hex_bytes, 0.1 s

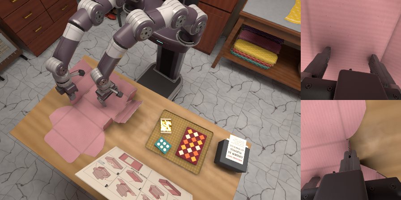R -400 791 377, -10 98 -15, -79 1 61, 2. L -213 841 394, 0 100 0, 63 0 78, 87. Base. Camera 1656, 1 91 42, 100 -1 0

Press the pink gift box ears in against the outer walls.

800800800800800800FC28008008008008008000D7800800800
